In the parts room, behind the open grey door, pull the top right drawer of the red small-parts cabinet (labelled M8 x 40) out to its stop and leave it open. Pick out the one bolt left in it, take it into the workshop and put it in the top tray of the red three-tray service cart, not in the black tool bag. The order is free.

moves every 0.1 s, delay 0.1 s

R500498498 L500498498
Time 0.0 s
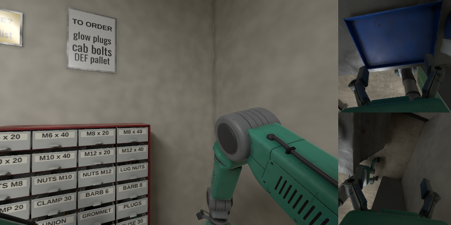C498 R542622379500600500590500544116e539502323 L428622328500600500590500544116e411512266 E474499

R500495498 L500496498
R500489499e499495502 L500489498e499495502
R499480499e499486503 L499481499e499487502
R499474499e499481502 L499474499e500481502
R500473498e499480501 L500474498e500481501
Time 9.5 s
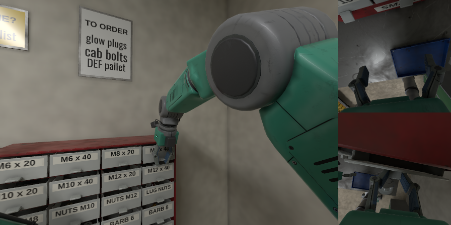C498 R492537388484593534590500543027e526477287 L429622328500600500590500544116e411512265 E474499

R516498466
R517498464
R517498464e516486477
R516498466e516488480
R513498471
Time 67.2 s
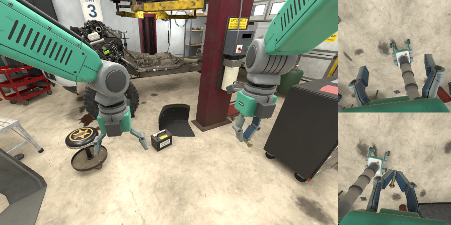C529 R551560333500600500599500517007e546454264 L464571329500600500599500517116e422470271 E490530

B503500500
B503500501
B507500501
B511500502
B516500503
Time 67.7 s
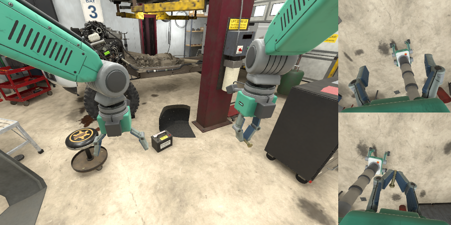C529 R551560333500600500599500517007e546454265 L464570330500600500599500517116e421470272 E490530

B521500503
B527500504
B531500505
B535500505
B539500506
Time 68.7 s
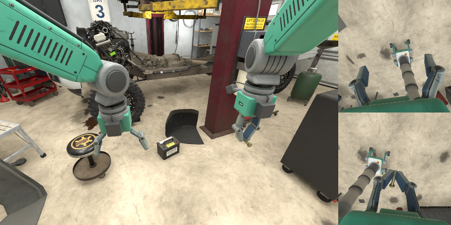C529 R551560333500600500599500517007e546454263 L464570330500600500599500517116e422470269 E490530

B561499509
B563500510
B565500510
B568500511
B570500511
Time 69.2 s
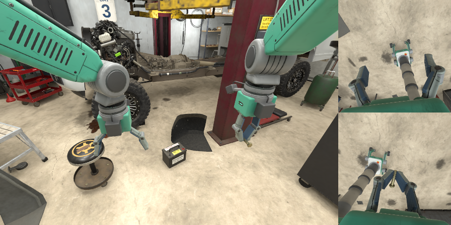C529 R551560333500600500599500517007e546454262 L464571330500600500599500517116e422470268 E490530

B572501511
B573500511
B574500512
B575500512
B575500511
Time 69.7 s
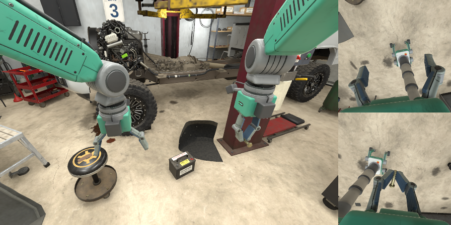C529 R551560333500600500599500517007e546454261 L464571329500600500599500517116e422470268 E490530

B575500511
B575500512
B574500512
B574500512
B573500511
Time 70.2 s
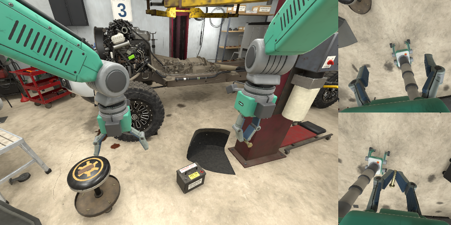C529 R551560333500600500599500517007e546454261 L464571329500600500599500517116e422470268 E490530

B572500511
B571500511
B569501511
B566501510
B564500510
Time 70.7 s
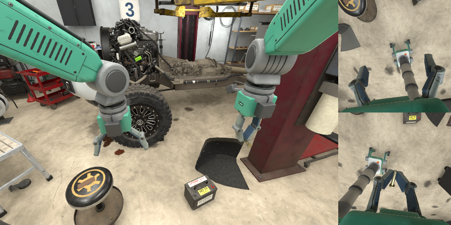C529 R551560333500600500599500517007e545454265 L464571329500600500599500517116e421470271 E490530

B561499510
B558500509
B555500508
B552500508
B548500508
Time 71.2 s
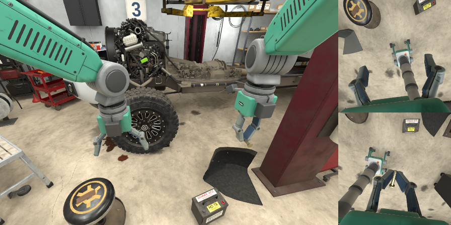C529 R551560333500600500599500517007e546454262 L464571329500600500599500517116e422470269 E490530

B545500507
B541500506
B536500506
B532500505
B528500504
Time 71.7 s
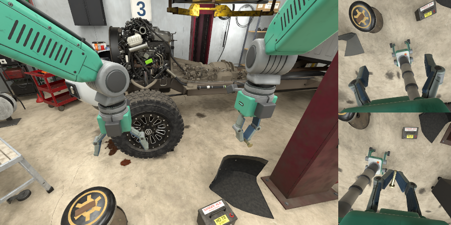C529 R551560333500600500599500517007e546454263 L464571329500600500599500517116e422469269 E490530

B523500504
B518500503
B513499502
B509500501
hold
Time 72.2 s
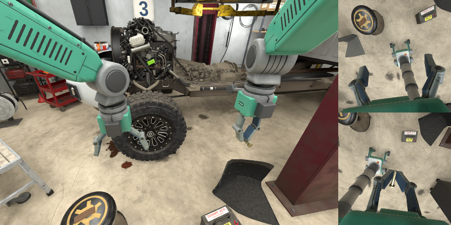C529 R551560333500600500599500517007e546454264 L464571329500600500599500517116e422469271 E490530

hold
hold
hold
hold
hold
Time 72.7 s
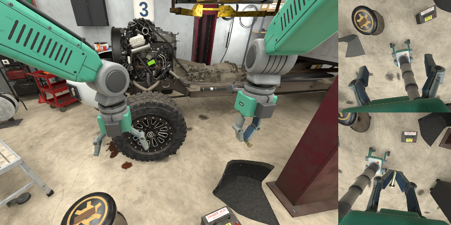C529 R551560333500600500599500517007e546454265 L464570329500600500599500517116e422470272 E490530

B501500500
B507499499
B518496498
B529494496
B539492495
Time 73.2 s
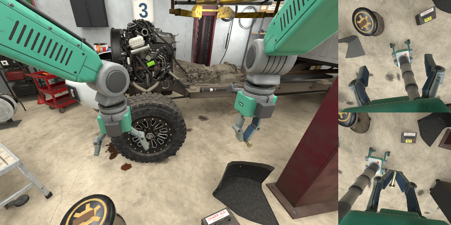C529 R551560333500600501599500517007e546454266 L464570330500600501599500517116e422470272 E490530

B548490494
B555488493
B560487492
B564486492
B565486492
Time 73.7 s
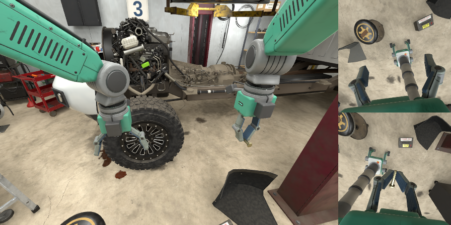C529 R551560333500600500599500516007e546454262 L464571330500600500599500517116e422470269 E490530

B564487492
B562487492
B558488492
B551489493
B543491494
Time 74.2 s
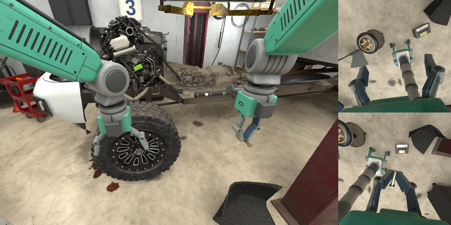C529 R551560333500600500599500517007e546454262 L464571329500600500599500517116e421470268 E490530

B534493496
B524495497
B512497498
B505499499
B505500501
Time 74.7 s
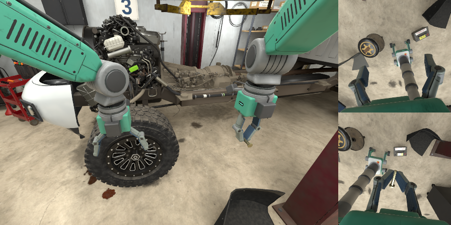C529 R551560332500600500599500517007e545454263 L464571329500600499599500517116e421469270 E490530

B512500502
B520500503
B527500503
B533500504
B539500505
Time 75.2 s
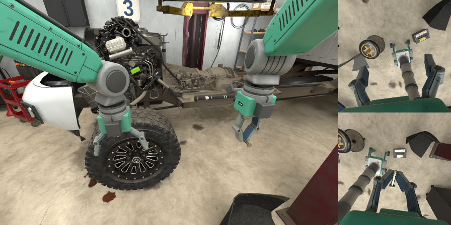C529 R551560333500600500599500517007e546454264 L464571330500600500599500517116e422470271 E490530

B545500506
B550501507
B556501507
B560501507
B563500508
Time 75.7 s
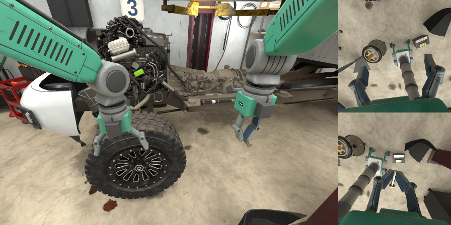C529 R551560333500600500599500517007e546454263 L464570330500600500599500517116e422470269 E490530

B566501509
B569501509
B571501509
B572500509
B573500510
